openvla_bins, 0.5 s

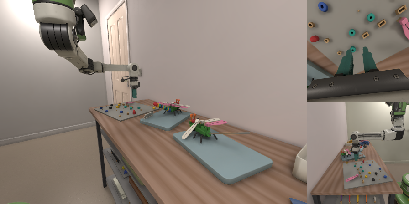R -154 -46 1129, 1 97 23, -34 -21 91, 27. Base. Camera 325, -1 -97 -23

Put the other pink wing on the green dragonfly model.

83 126 194 130 39 101 73 128 128 128
